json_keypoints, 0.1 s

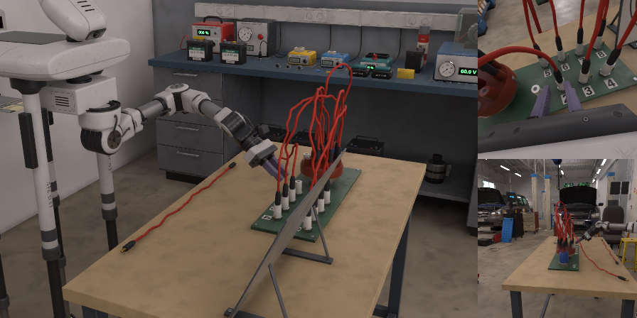R 808 128 914, 79 -11 -61, -15 -99 -1, 27. Base. Camera 1331 -1377 1566, -38 86 -35, 91 41 0
{"arm": {"points": [713.7, 141.7, 986.3, 811.6, 151.8, 913.8, 804.8, 105.2, 913.4]}, "base": [0.0, 0.0, 0.000]}

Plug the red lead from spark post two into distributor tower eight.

{"arm": {"points": [695.8, 166.3, 1006.4, 780.5, 177.2, 918.9, 772.7, 130.8, 918.2]}}
